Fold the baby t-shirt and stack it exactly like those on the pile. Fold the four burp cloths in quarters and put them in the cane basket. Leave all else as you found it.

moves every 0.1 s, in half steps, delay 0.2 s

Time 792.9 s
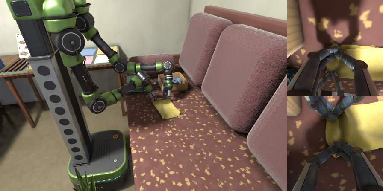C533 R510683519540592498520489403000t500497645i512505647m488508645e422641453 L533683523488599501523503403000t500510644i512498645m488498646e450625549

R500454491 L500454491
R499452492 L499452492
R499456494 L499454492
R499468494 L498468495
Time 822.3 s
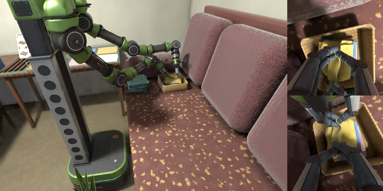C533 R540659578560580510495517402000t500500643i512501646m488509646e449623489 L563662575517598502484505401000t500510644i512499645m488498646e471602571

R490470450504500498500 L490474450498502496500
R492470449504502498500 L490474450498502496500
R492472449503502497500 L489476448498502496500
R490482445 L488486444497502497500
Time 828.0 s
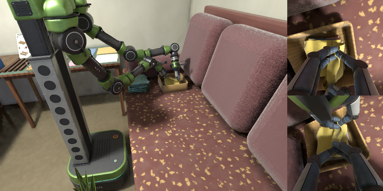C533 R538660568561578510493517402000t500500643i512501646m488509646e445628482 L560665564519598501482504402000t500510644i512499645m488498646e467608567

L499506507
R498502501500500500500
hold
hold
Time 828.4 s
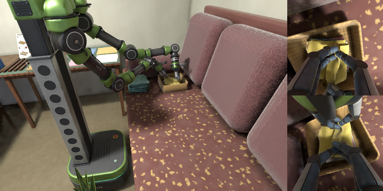C533 R539662571562578507493515401000t500500643i512501646m488509646e446626485 L561667567519598501483504402000t500510644i512499645m488498646e468607568

hold
hold
hold
R500498500
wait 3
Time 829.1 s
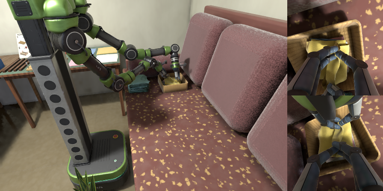C533 R539662571561579508493515401000t500500643i512501646m488509646e446626485 L561667567519598501483505402000t500510644i512499645m488498646e468607568

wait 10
L498498501t500479488i500514492m500518490
R498498501 L498498505t500492495i500500498m500503496
R499498503 L500498509t500511500i500482501m500482500
R500496504 L500498509t500521502i500474502m500475501
R500498504 L500498509t500524503i500474502m500472501
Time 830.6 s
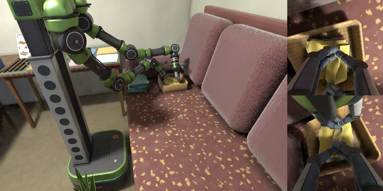C533 R539662572561579508493515401000t500500643i512501646m488509646e446626485 L561667567519598501483505402000t500509643i512497645m488497646e468607568

R500498504 L500498509t500514501i500484501m500484500
R497498503 L500498509t500504500i500493500
R497498503 L500496509m500499500
R497498503 L498496510
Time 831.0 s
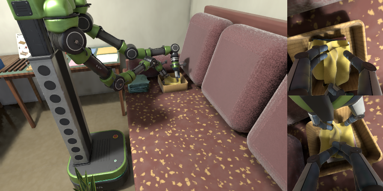C533 R539662573561579508493515401000t500500643i512501646m488509646e447625486 L561668569519598501483505402044t500532646i512471647m488470646e468606569

R499498503 L498496510
R500498504 L498498510
L500498509
R500498504 L500498509
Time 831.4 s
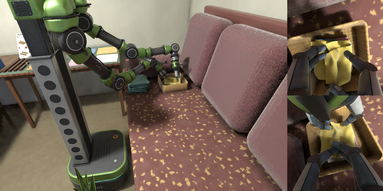C533 R539662573561579508493515401000t500500643i512501646m488509646e447625486 L561667571519598501483505402044t500531645i512470647m488470646e469606570

R499498503 L500498509
R498498505 L500498509
L500498509
R499496503
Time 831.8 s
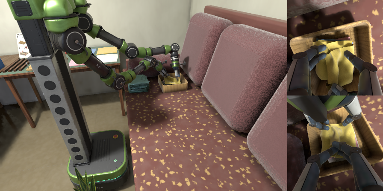C533 R540662574561579508493515401000t500500643i512501646m488509646e447624487 L561667573519598501483505402044t500531645i512470647m488470647e469604571

hold
hold
L497496499
hold
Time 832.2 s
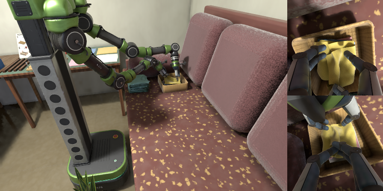C533 R540662575561579508493515401000t500500643i512501646m488509646e447624488 L562667574519598501483505402044t500531645i512470647m488470647e470604571

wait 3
L497498497
hold
hold
L496472511490494498500t500504500i500496500m500496500
L495450524480486494500t500508500i500492500m500492500
L493446538471482489500i500493500
L491460544464480488500
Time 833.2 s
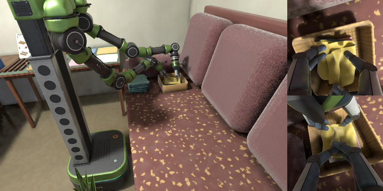C533 R540662575561579508493515401000t500500643i512501646m488509646e447624488 L562667574519598500483504401045t500532645i512469647m488469647e469604572

L492472545461480487500
L492478545459478488500
L492482545459478488500
L491482544461478487500
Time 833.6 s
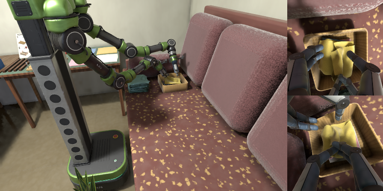C533 R540662575561579508493515401000t500500643i512501646m488509646e447624488 L561660580526595485494486401059t500539645i512462647m488462646e465607578

L491482544460478485500
L492482541463480486500
L494486529472486491500
hold
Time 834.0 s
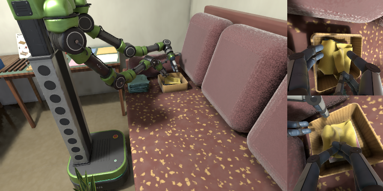C533 R540662575561579508493515401000t500500643i512501646m488509646e447624487 L560657587535588468504465407059t500539645i512462647m488462646e461608585

L498496505
L498498501499498498500
L497498499
hold
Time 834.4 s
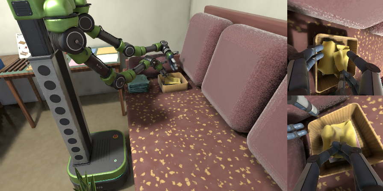C533 R540662575561579508493515401000t500500643i512501646m488509646e447624487 L560655591540582460508453412059t500539645i512462647m488462646e460608589

hold
hold
hold
hold
L498498495
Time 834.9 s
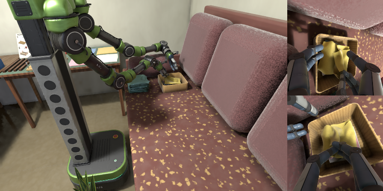C533 R540662575561579508493515401000t500500643i512501646m488509646e447624487 L560655591541582460508453412059t500539645i512462647m488462646e459609588

hold
hold
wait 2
L502502484509506505500t500492500i500508500m500508500
L502506471518514511500t500497500i500502500m500502500
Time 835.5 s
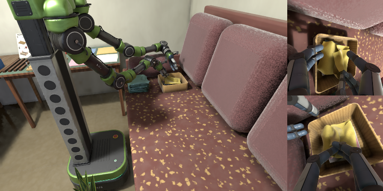C533 R540662575561579508493515401000t500500643i512501646m488509646e447624487 L560656591541582460508453412059t500539645i512462647m488462646e459609588

L503508459526518514500t500488498i500509499m500509499
L504508456530520517500t500495500i500505500m500505500
L504510454532522516500t500495500i500505500
L504510454532522516500t500498500m500502500
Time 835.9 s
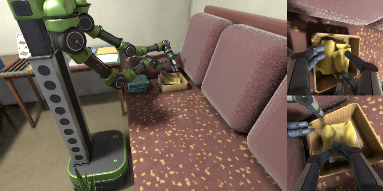C533 R540662575561579508493515401000t500500643i512501646m488509646e447624487 L560657586532589467503464407042t500529645i512470646m488470646e463607585

L504510456532522516500t500487497i500509498m500509498
L504512456530520517500t500498500i500502500m500502500
L502518462524518515500t500493499i500507499m500507499
L497526469521514512500t500506502i500497501m500498501
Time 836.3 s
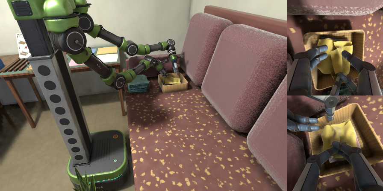C533 R540662575561579508493515401000t500500643i512501646m488509646e447624487 L561660580520596480494481402029t500522644i512476646m488475645e469602580

L495532474516510510500t500506501
L492534477513508509500t500506501
L494530483509506505500
L494528487
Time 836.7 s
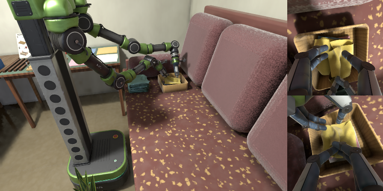C533 R540662575561579508493515401000t500500643i512501646m488509646e447624488 L561665575513599488488490401036t500527645i512473646m488474646e473597576

L495524494m500499500
L496524495
L497524497
L495522498
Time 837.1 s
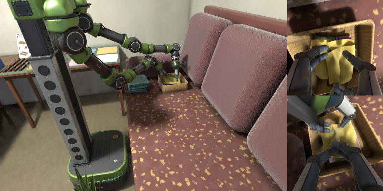C533 R540662575561579508493515401000t500500643i512501646m488509646e447624488 L561670574512599490487492401037t500528645i512473646m488473646e475594575

L495512498
hold
hold
L494498496
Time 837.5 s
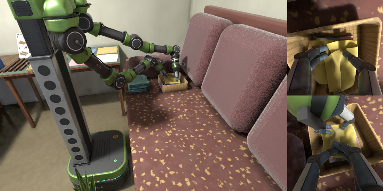C533 R540662575561579508493515401000t500500643i512501646m488509646e447624487 L561673574512599490487492401037t500528645i512473646m488473646e477590576

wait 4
Lt500499500i500501500m500501500
Lt500495500i500505500m500504500
hold
Lt500496500i500505500m500504500
Lt500496500i500505500m500504500
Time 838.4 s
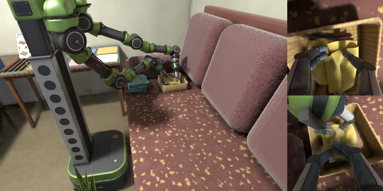C533 R540662575561579508493515401000t500500643i512501646m488509646e447624487 L561673574512599490487492401033t500525645i512475646m488475646e478590576

Lt500496500i500505500m500504500
Lt500496500i500505500m500504500
Lt500496500i500505500m500504500
Lt500496500i500505500m500504500
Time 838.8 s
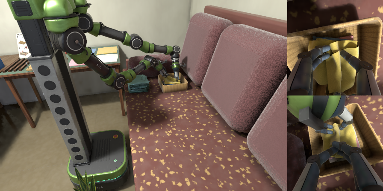C533 R540662575561579508493515401000t500500643i512501646m488509646e447624487 L561673574512599490487492401022t500520645i512481646m488480646e478590576

Lt500496500i500505500m500504500
Lt500496500i500505500m500504500
Lt500496500i500505500m500504500
Lt500496500i500505500m500504500
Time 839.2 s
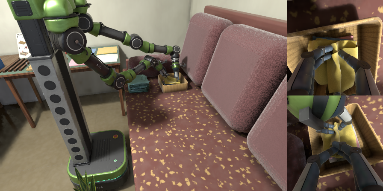C533 R540662575561579508493515401000t500500643i512501646m488509646e447624487 L561673574512599490487492401013t500515645i512487647m488484646e478590576

Lt500495500i500505500m500504500
Lt500495500i500505500m500505500
Lt500495500i500506500m500505500
Lt500495500i500506499m500505500
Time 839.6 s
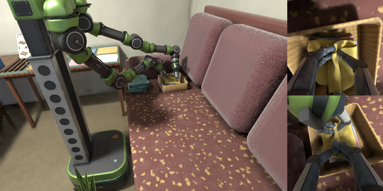C533 R540662575561579508493515401000t500500643i512501646m488509646e447624487 L561673574512599490487492401003t500511645i512492647m488489646e478590576

Lt500494500i500507499m500506500
Lt500498499m500507500
Lm500508499
Lt500493497m500505498
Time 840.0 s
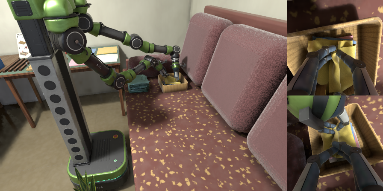C533 R540662575561579508493515401000t500500643i512501646m488509646e447624487 L561673574512599490487492401000t500510647i512494648m488491648e478590576

Lt500482492i500512494m500511494
Lt500473486i500519490m500517490
Lt500469482i500523487m500521488
hold
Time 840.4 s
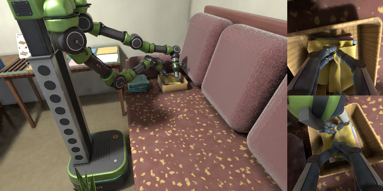C533 R540662575561579508493515401000t500500643i512501646m488509646e447624487 L561673574512599490487492401000t500510647i512495648m488494647e478590576

Li500523487
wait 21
L496488495502500499500
L495480494505500496500
L491472491506500495500
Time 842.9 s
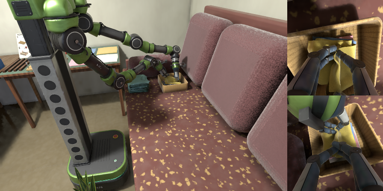C533 R540662575561579508493515401000t500500643i512501646m488509646e447624487 L561673574512599490487492401000t500508646i512496648m488495647e477590576

L491470489506500493500
hold
L495486494
L497494497
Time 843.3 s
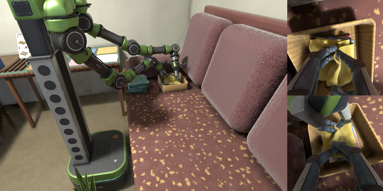C533 R540662575561579508493515401000t500500643i512501646m488509646e447624487 L560669573515599493487495401000t500508646i512496648m488495647e471601573

hold
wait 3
L496496500
hold
hold
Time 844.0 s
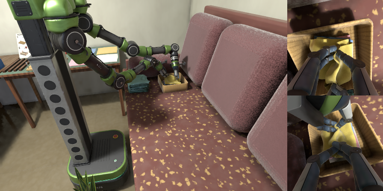C533 R540662575561579508493515401000t500500643i512501646m488509646e447624488 L560669573515599493486495401000t500508646i512496648m488495647e471602573

hold
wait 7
R497494497 L498484495504498498500
R495488498 L496470491505498498500
R493484499 L494460487510498498500
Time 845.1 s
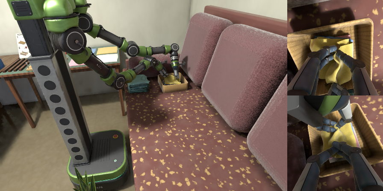C533 R540662575561579508493515401000t500500643i512501646m488509646e447624488 L560669573515599493487495401000t500508646i512496648m488495647e470602573

R493482499 L494458487510500498500
R495486498 L493470490
hold
hold
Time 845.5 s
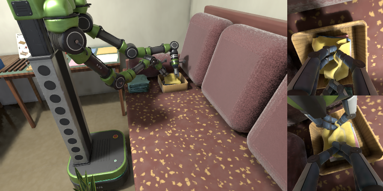C533 R539660575561579508493515401000t500500643i512501646m488509646e447624487 L560662572517599498487501401000t500508646i512496648m488495647e468606571

hold
hold
R500496511500498500500 L502496510502500499500
R503496521500496500500 L505496522504500498500
R503496531500494500500 L509496533506502499500
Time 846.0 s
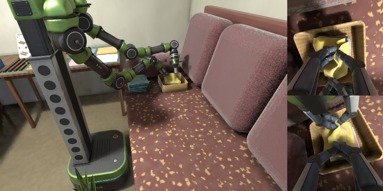C533 R539659575561579508493515401000t500500643i512501646m488509646e447624488 L559662572517599499487501401000t500508646i512496648m488495647e468607571

R505498535500494500500 L510496537506502499500
R506498537 L509498535
R505502535501498502500 L509500533
R506504532 L508502532
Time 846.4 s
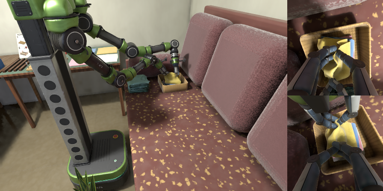C533 R540659580561579509495515401000t500500643i512501646m488509646e449621490 L561662576517599501486503401000t500508646i512496648m488495647e469604572

R505506531502500504500 L507504530
R504512523 L505514522
R501518513 L500522511
R499518503 L499518503
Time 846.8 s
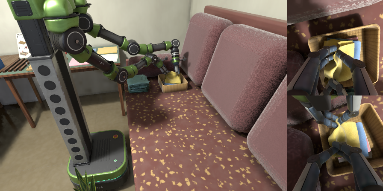C533 R541660586560579510496515401000t500500643i512501646m488509646e452616496 L563663583517599502486504401000t500508646i512496648m488495647e473598576

L497510499
hold
hold
hold
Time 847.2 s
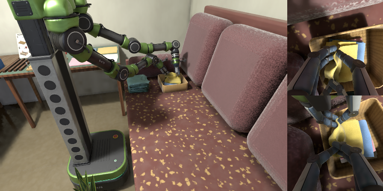C533 R541663587560580510496516401000t500500643i512501646m488509646e453615497 L563666584517599502486504401000t500508646i512496648m488495647e473597576

R498504495 L498502495
R496508491 L497508493
R497512488 L497512488
R497512488 L495512489
R498510490 L496508491
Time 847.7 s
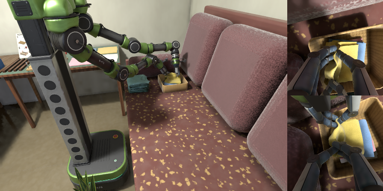C533 R541664586560580510496516401000t500500643i512501646m488509646e452616496 L563667583517599502486504401000t500508646i512496648m488495647e474597576

hold
hold
hold
hold
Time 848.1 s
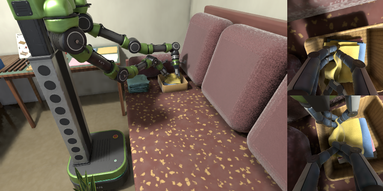C533 R541666585560580510496516401000t500500643i512501646m488509646e452616495 L563669582517599502486504401000t500508646i512496648m488495647e474597576

Rt500516489i500486491m500484492 Lt500475485i500519489m500517491
Rt500501497i500500497m500496497 Lt500491493i500504495m500503496
Rt500483502i500516501m500509500 Lt500510498i500487498m500487499
Rt500481503i500516501m500514501 Lt500517500i500481499m500482500
Rt500475503i500517502m500515501 Lt500519501i500480500m500480501
Rt500487502i500512501m500509501 Lt500511501i500489501m500489501
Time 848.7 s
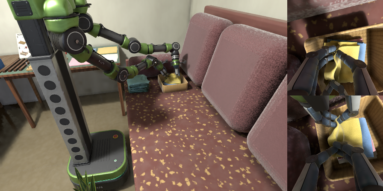C533 R541666585560580510496516401001t500492643i512508645m488512645e452616495 L563669582517599502486504401005t500512644i512490646m488490645e474597576

Rt500494500m500503500 Lt500503500i500496500m500496500
hold
Rt500501500 Li500501500m500501500
hold
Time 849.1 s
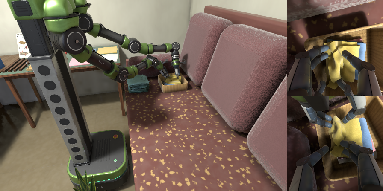C533 R541666585560580510496516401030t500475646i512522647m488523647e452616495 L563669582517599502486504401033t500526645i512475646m488475646e474597576

L497498499
L496496502
R497496499 L497496503
L495496504
L497496503
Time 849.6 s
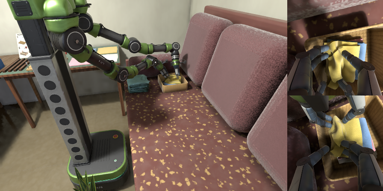C533 R541666585560580510496516401030t500476646i512523647m488523646e452616495 L563669583517599502486504401032t500526645i512476646m488476646e474596576

R498496496 L497496503
R498496496 L498496505
R498496496 L496496506
hold
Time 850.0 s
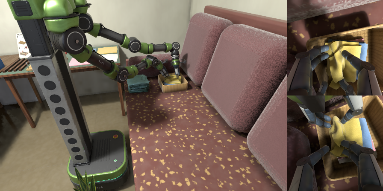C533 R541665585560580510496516401030t500476646i512523647m488523646e452616495 L563669584517599502486504401032t500526645i512476646m488476646e474595577

hold
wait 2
R498496496t500491500i500508500m500508500 L497496497t500509500i500491500m500491500
R497496493t500489500i500511500m500511500 L497494497t500514500i500486500m500486500
R496496491 L497492497t500512500
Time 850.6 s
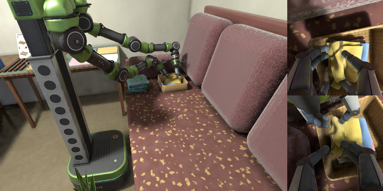C533 R541665585560580510496516401030t500476646i512523647m488523646e452616495 L563668585517599502486504401033t500526645i512476646m488476646e474595577

R498496490 L497492497
R498496490t500498500 L497492497
R498496490 L497492497
R497498488 L497492497
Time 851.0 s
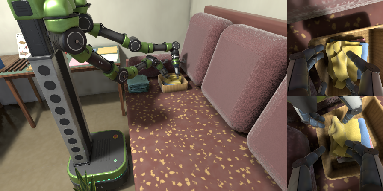C533 R541665584560580510496516401051t500466646i512534647m488534647e452617494 L563668585517599502486504401058t500539645i512463646m488463646e474595577

R497496488 L495490498
R493486490 L495482498
R489474490 L493470499
R486468489 L493462499
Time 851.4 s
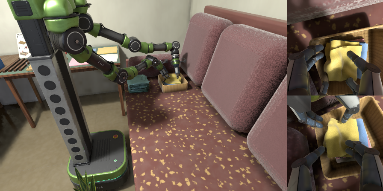C533 R541665583560580510496516401052t500465646i512534647m488534646e451619493 L563667585517599502486504401059t500539645i512463646m488463646e474596577

R484464485500498500500 L493458499
R482464480502496499500 L492458501491496500500
R481462473504492498500 L491458504481494497500
R480460470504490500500 L490458507476490495500
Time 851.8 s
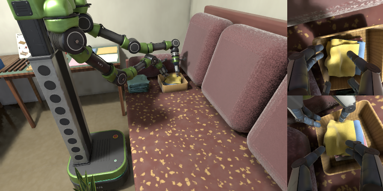C533 R539660581560580511496516401052t500465646i512534647m488534646e449621491 L563661585517598502486504401059t500539645i512463646m488463646e472598577

R478460466504488500500 L488460508472490495500
R478458466506488499500 L488460508472488495500
R481460467506488499500 L488462508472488497500
R485472476 L491472504481492497500
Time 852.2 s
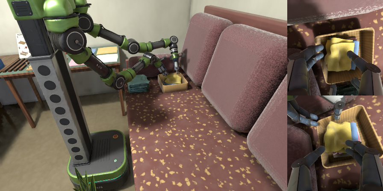C533 R536654577559579516502518402052t500465646i512534647m488534646e446626485 L562655586519598490491491401059t500539645i512463646m488463646e470600581

hold
hold
hold
hold
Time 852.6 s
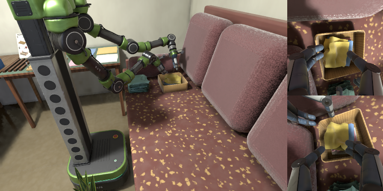C533 R533650574558579520506520402052t500465646i512534647m488534646e445628482 L561651587521596481495482402059t500539645i512463646m488463646e469601583

L496500506487496495500
L495504513474490490500
L492508521464486488500
L493510523459486488500
